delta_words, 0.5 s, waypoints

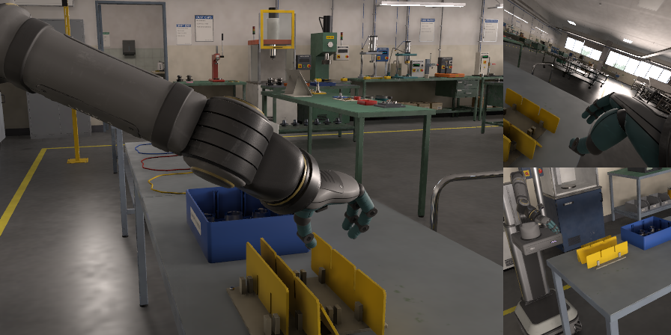R 90 201 579, 9 86 50, 92 -26 28, 37, tips 13 14 105, 18 64 106, 4 63 105. Base. Camera 416, 0 21 98, 100 1 0

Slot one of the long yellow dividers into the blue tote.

R right 21 down 149 away 69 tipaway 11 ccw 3 tipright 11 close 22t500512500i500489500m500489500
